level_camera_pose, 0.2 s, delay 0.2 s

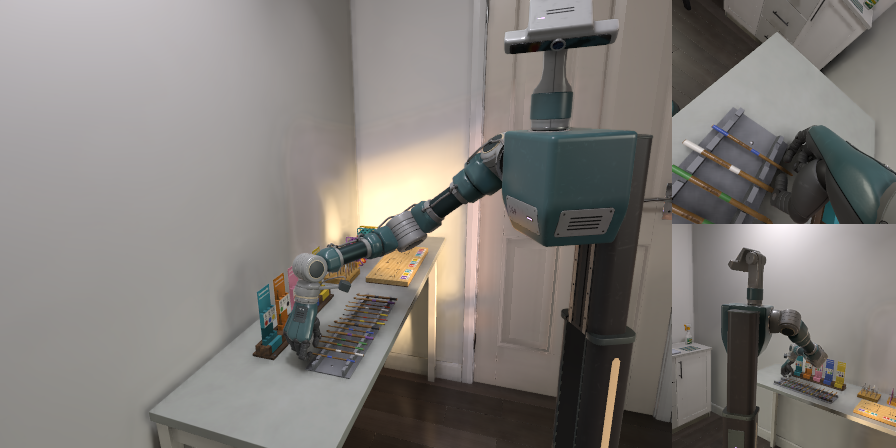R -92 600 960, 12 95 30, -40 32 -86, 8, tips 18 30 106, 18 64 108, 7 43 74, -10 41 66, -21 39 59. Base. Camera 625, -1 26 97, 100 5 0
R477650490512595530460532414008t500500500i500500500m500500500r500500500l500500500 B500500500

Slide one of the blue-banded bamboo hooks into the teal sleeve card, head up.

Ri500499500
